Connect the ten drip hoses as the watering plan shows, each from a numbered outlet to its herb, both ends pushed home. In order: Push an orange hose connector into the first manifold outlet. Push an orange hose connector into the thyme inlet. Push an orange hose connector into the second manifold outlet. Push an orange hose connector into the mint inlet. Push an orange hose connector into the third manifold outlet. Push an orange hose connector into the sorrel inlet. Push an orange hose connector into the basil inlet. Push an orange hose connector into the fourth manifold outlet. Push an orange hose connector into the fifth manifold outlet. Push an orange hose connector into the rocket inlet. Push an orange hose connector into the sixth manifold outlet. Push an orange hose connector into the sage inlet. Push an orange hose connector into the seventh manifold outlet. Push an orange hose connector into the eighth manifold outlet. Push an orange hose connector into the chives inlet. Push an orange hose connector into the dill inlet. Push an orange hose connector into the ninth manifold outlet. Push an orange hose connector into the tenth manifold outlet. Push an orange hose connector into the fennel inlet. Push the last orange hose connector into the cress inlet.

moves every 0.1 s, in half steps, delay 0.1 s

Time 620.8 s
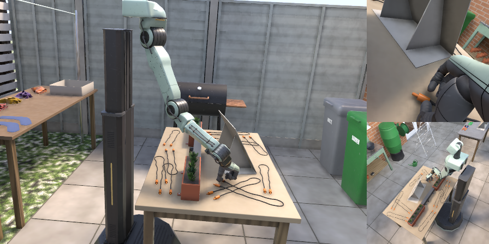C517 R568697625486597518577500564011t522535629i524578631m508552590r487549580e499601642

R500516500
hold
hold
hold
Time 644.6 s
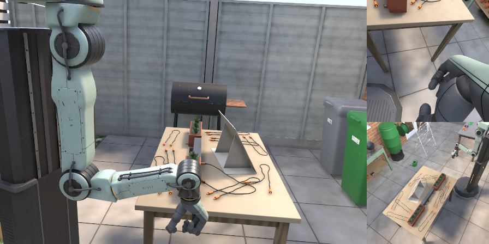C517 R507662464459590488568539562020t522529629i523584631m508552590r487549580e429614459

B546502557
B547502559
B548502562
B549502564
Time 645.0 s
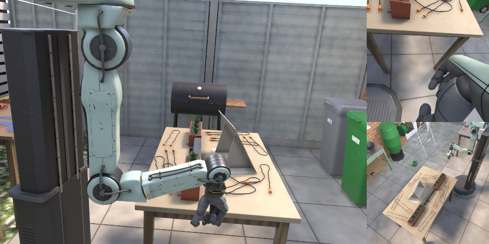C517 R526662476462590481555539574020t522529629i523584631m508552590r487549580e450614456

B550502566
B550502567
B550502567
B549502567
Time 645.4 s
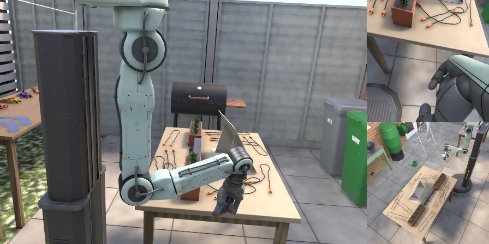C517 R543662491467590473539539583020t522529629i523584631m508552590r487549580e473614457

R498500502 B548503567
B547503565
B546502560
B544502558
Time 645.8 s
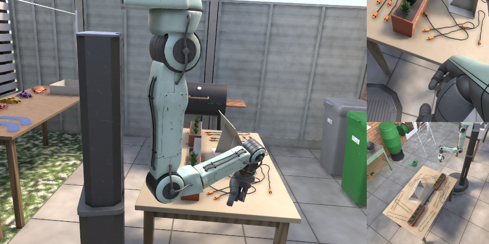C517 R556662510473590467521539590020t522529629i523584631m508552590r487549580e494614462

B541502557
B538502553
B535502548
B532502544
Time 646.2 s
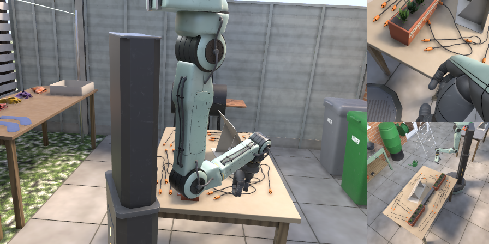C517 R564662528479590463505539592020t522529629i523584631m508552590r487549580e512614470

B529501539
B525501533
R501500498 B522501529
B518501525
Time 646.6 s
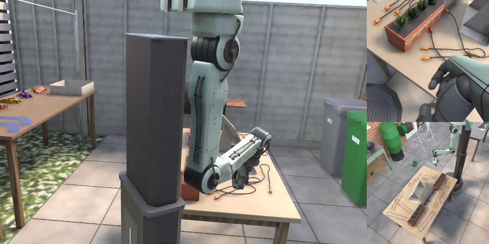C517 R567662542484590460494539592020t522529629i523584631m508552590r487549580e523614477

B514501519
B509501514
B505501508
hold
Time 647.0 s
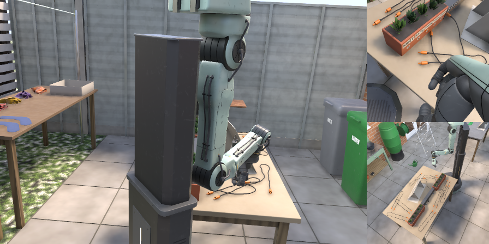C517 R569662548486590459489539591020t522529629i523584631m508552590r487549580e528614481

hold
R491504518505504503500t500499500i499501499 B500500500
R482512540512506507500t500496500i499504499
R472520563514508511500t499492502i498507502
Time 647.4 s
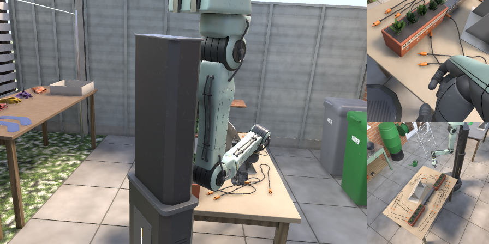C517 R568662550485591461489538592020t522529629i523584631m508552590r487549580e529614482

R465524578516510512500t497490508i498509508
R459524592520510513500t496489513i497509512
R455524602522510514500t498490515i498508514
R455526606522510514500t500494511
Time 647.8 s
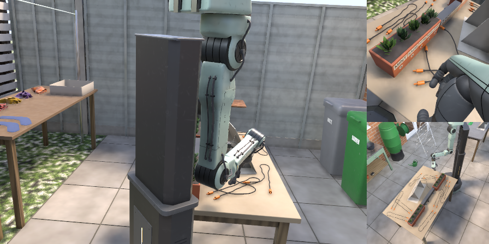C517 R560667567475593473492526596036t520518636i520594638m508552590r487549580e531614485

R455528609522510514500i500503505
R454534606522510514500
R456540600520510513500
R465544582517508511500
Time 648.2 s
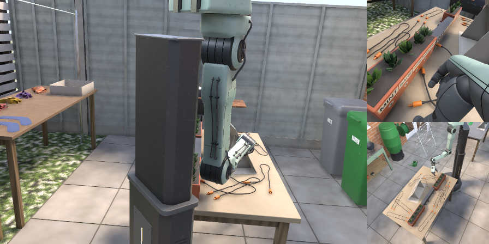C517 R550674592464592488496512599045t520512647i519600648m508552590r487549580e536614493

R473544561514506509500
R484540537512504507500
R491532518510504504500
R497518508
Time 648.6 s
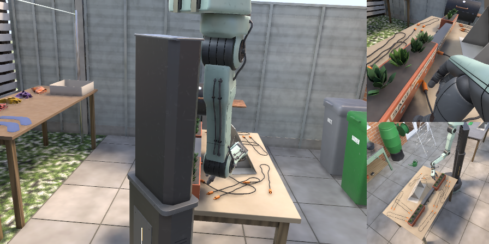C517 R543683606457590497499503600045t520512647i519600648m508552590r487549580e539613501

R499506502
hold
hold
R478512501502498501500
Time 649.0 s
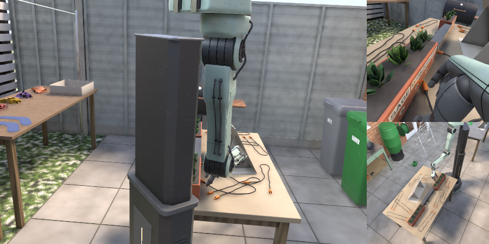C517 R543686607456590500501500600045t520512647i519600648m508552590r487549580e539613501

R462522500502496501500
R472526499
R490522501
R500518500
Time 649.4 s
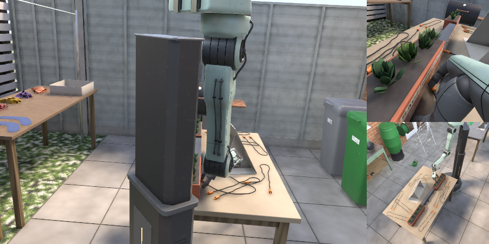C517 R537690607456590500499500600045t520512647i519600648m508552590r487549580e538613501

R503514502
R505510503
R508506503
R511506505
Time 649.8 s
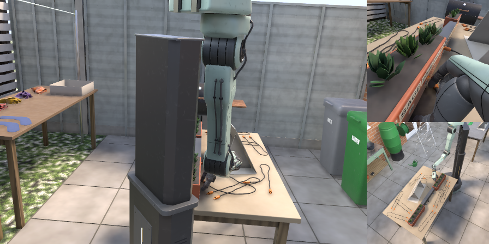C517 R538693608456590500499500600045t520512647i519600648m508552590r487549580e539612503

R515504510
R520502513
R524500515
R524500515
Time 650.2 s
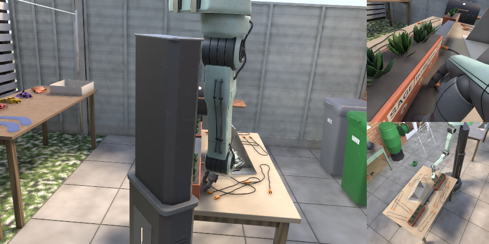C517 R541694609456590500499499600045t520512647i519600648m508552590r487549580e540611506

R525498516t499499500
R526500514
R524498515
R514486509
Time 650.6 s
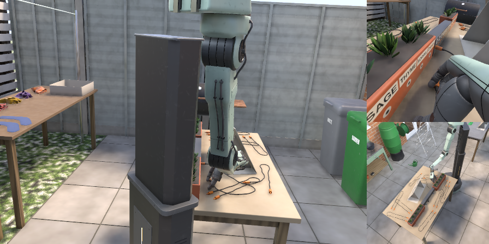C517 R547694613456590500499499600045t519512647i519600648m508552590r487549580e544610511

R505474503499502497500
R502472501498516496500
R502472504499532494500
R504478505498540492500
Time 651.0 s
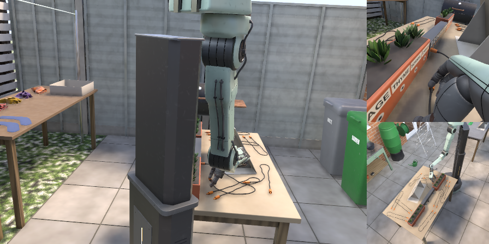C517 R549689614457590501504500600046t519512647i519600648m508552590r487549580e543610510

R505482508496542491500
R505486510495542492500
R505490510495538492500
R505492510495538492500
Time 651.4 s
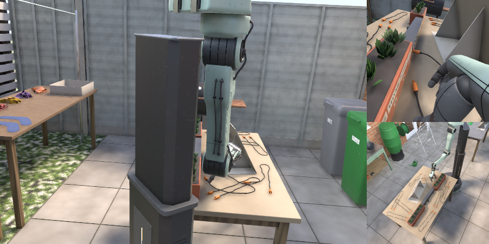C517 R550685616465593511535502594046t519512647i519600648m508552590r487549580e537613501

R505494510495538492500
R504496509494538494500
R504498509494540494500
R504500509494540494500
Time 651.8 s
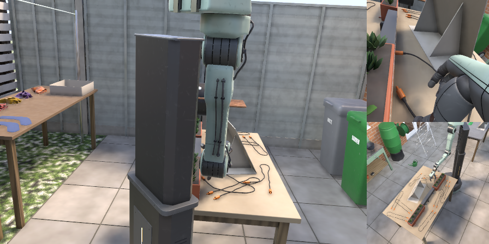C517 R552684619473595516561503580046t519512647i519600648m508552590r487549580e535613500

R504504509494540494500
R504506509492540495500
R503510507493534496500
R502514504495526497500
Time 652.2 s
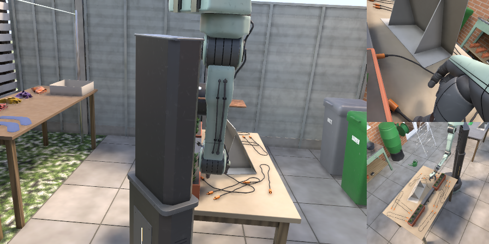C517 R553685621483597519582504557046t519512647i519600648m508552590r487549580e533612505

R499512502496516500500
hold
hold
hold
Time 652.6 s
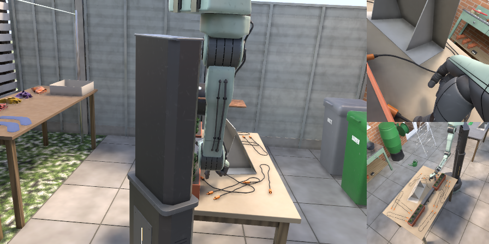C517 R554687621486597518589504546046t519512647i519600648m508552590r487549580e532611509

R494504506502484501500t500502496i500497494
R489506514506470502500t501506489i501493488
R488506516508466503500t502510484i502491484
R488504516507466504500t501505490i501496492
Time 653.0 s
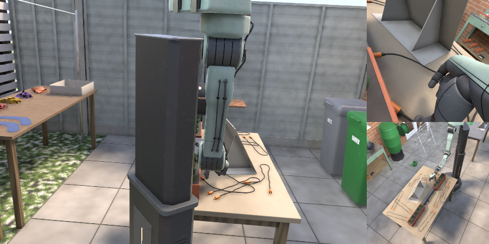C517 R552687623484597518583504556040t520515643i520596642m508552590r487549580e533611508

R488502516507464504500t501505491i501497494
R488502519507464504500t500503498i500498500m500500499
R488504519507466504500t501509497i501492498m500500497r500500497
R487504518507466507500t501501499i500499499m500501500r500499500
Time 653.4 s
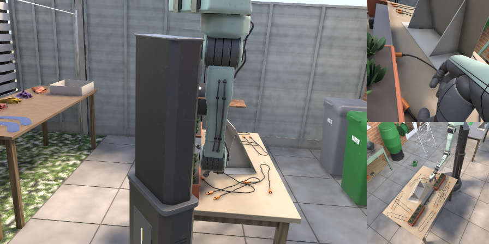C517 R549688626476596517565503576029t521523630i522590632m508552590r487549580e535611509

R487504518506464506500t501503500i501497498m500500499r500500499
R487504518506464506500t501497499i500503499m500500502r500500502
R488504519505464508500t500498499
R487504518505466508500r500500501
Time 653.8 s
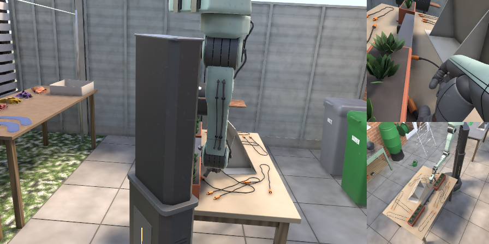C517 R545689630468594513542501591024t522526630i522586630m508553589r487548579e537610514

R487502518505466508500
R485504516503468507500
R478508512502480504500
R472514506501492503500
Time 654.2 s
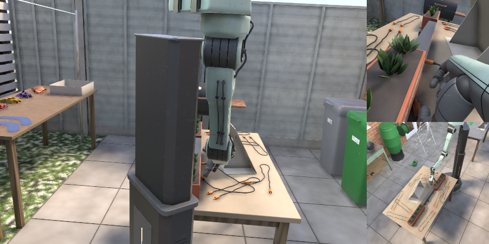C517 R542691634461592507518500598027t522524629i522588630m508552590r487548580e542606523

R479520499
R493520500
R500520500
R503516499501502498500
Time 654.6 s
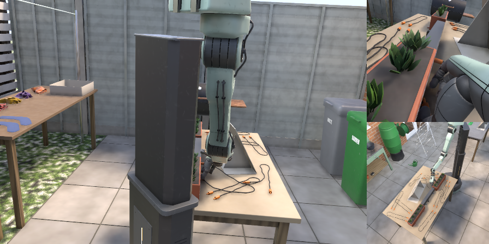C517 R538695635460591506514500599027t522524629i522588630m508552590r487548580e542604527

R507510500498510492500
R511506502496518483500
R512502500496524483500
R513504499499530490500
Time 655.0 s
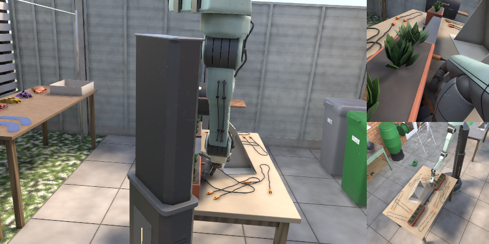C517 R540697635466594507521500598028t522524629i522588630m508552590r487548580e540605526

R517504499500534496500
R517506499500534500500
R514504500500534500500
R512504496500534500500
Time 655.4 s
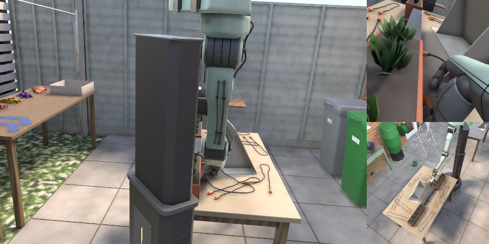C517 R543698635472595514544500590028t522524629i522588630m508552590r487548580e537607522

R512504496501534498500
R514502497501534498500
R515502495498534499500
R515500495498536499500
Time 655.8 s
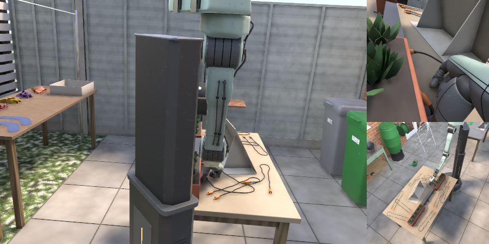C517 R546699634477595521566500575028t522524629i522588630m508552590r487548580e535608520

R514500497500540500500
R514500497500542500500
R516500493501542498500
R510500495501530498500
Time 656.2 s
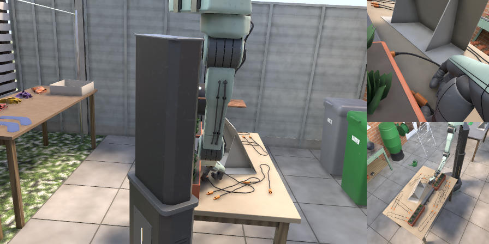C517 R550699634483595526585500552028t522524629i522588630m508552590r487548580e533607522

R506500499498514499500
hold
hold
hold
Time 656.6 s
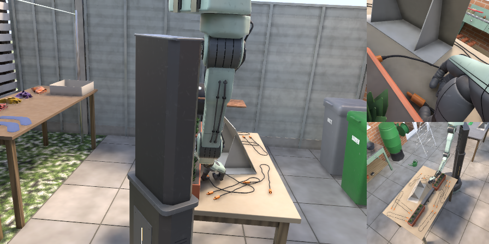C517 R552699633488595528592500540028t522524629i522588630m508552590r487548580e532606525

hold
hold
hold
R496500500t500503500i500498500
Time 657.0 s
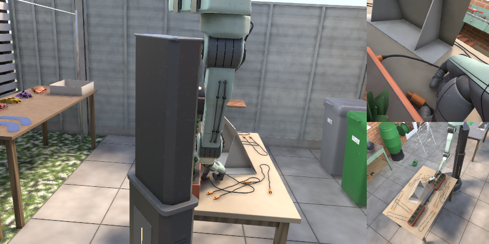C517 R552699633488595528592500540028t522524629i522588630m508552590r487548580e532606525

R492502497t500505500i500495500
Rt500505500
Rt500504500i501495500
Rt500503500i501495500
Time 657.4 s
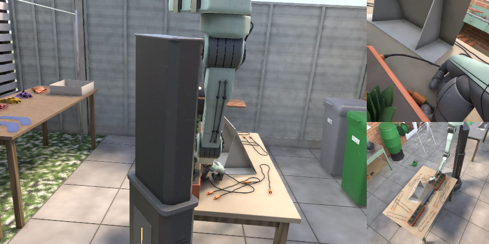C517 R551699633488595528592500540022t522527629i522584630m508552590r487548580e531606525

Ri501495500
Rt500502500i500495500
Rt500503500i500495500
Rt499504500i500495500
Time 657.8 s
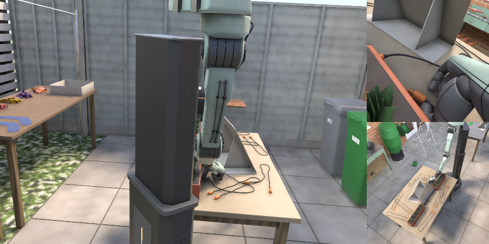C517 R551699633488595528592500540016t523530629i523578630m508552590r487548580e531606525

Rt500504500i501495500
Rt500504500i501495500
Rt500504500i501495500
Rt500504500i500495500
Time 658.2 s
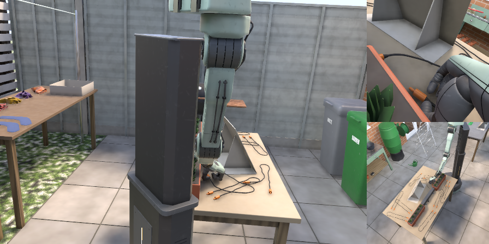C517 R551699633488595528592500540009t522534629i524573630m508552590r487548580e531606525

Rt500504500i500495500
Ri500495500
Rt500503500i501495500
Rt499500500i500499500
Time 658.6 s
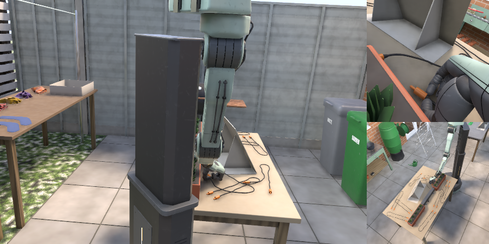C517 R551699633488595528592500540002t523539629i525567631m508552590r487548580e531606525

R502498497t500502499i501499498m500500498r500500498
R506498487500498500500t500503498i501498497m500499496r500500496
R515498476498490499500t500504499i500496499
R524496466497482498500m500500496r500500496
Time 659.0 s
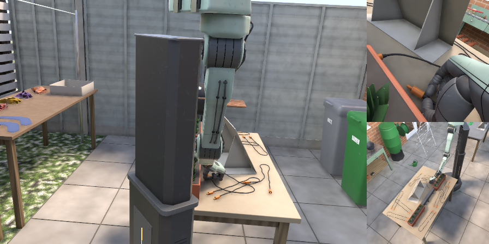C517 R551699632488595528591500541000t523540628i526564629m508552588r487548578e532607523

R529496462497478498500m500500496r500500497
R527498460497478498500i500498500m500500496r500500497
R522500464497480498500t500503499i500497499m500500496r500501497
R516502470497484498500t500504499r500501497
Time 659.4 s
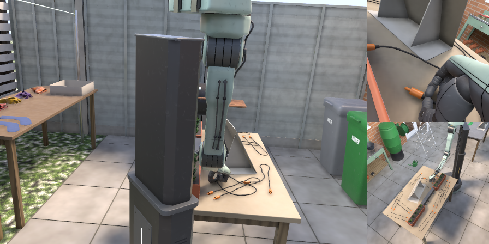C517 R557698623486596523584500554000t522542628i525562630m508552583r487549574e534611512

R515502472497486498500t500505499m500501498
R514502471497486498500t500503499m500501498r500501498
R515502469497484498500t500503499m500501499r500501500
R514502474498486499500m500500501
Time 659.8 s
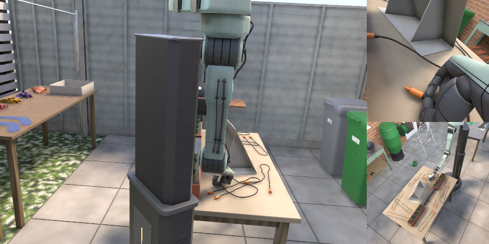C517 R560699616485597518577500564000t522542629i525562630m508553580r487550571e535612504

R509502482498492499500r500500501
hold
hold
hold
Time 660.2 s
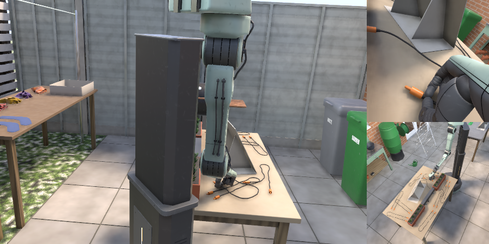C517 R562699612485597516572500569000t522542629i525562630m508553580r487550571e535613501

Rr500500501
hold
Rt500501499i500502500m500500502r500499502
Rt500495501i499511500m500500506r500499505
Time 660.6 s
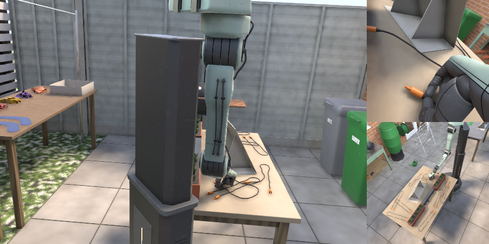C517 R562699612485597516572500569000t522542629i525562630m508553580r487550572e535613501

Rt500492500i498516500r500499507
Rt500491501i498515500m500501505r500499506
Rt500495500m500500503
Rm500500503
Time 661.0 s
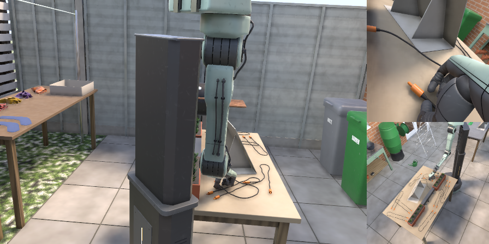C517 R562699612485597516572500569012t522534629i523578630m508553587r487549579e535613501

hold
hold
Ri500499500
hold
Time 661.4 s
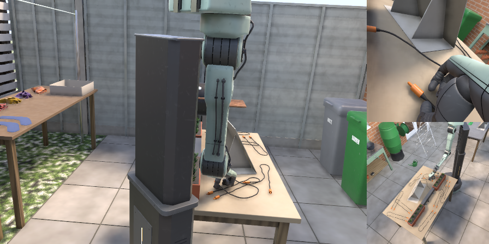C517 R562699613485597516572500569014t522534629i523580630m508553589r487548579e535613501

hold
hold
R500496500
R500490500
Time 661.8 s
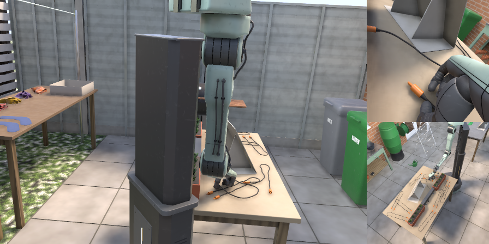C517 R562699613485597516572500569014t522533629i523579630m508553589r487548579e535613501

R500480500
R501468498
R508462491
R514462485
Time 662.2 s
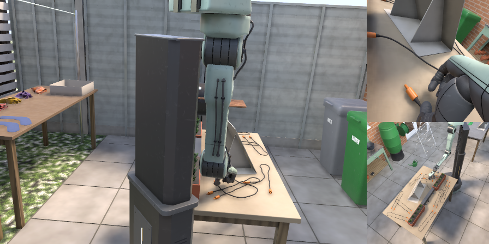C517 R562693612485597516572500569013t522533629i523579630m508553589r487548579e534613499

R511474490
hold
hold
hold
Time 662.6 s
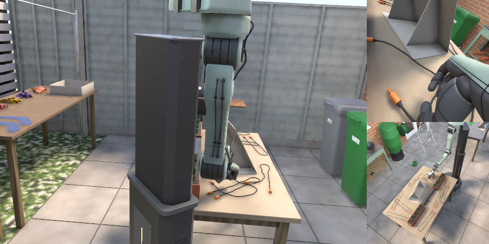C517 R564689610485597516572500569013t522533629i523579630m508553589r487548579e534614496

R500500500
hold
hold
hold
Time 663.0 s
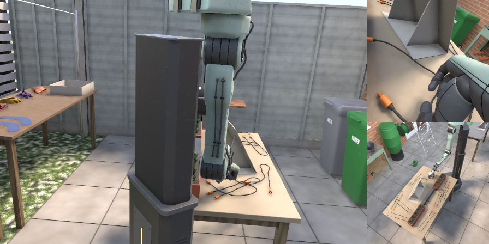C517 R564689610485597516572500569013t522533629i523579630m508553589r487548579e534614496

hold
hold
hold
hold
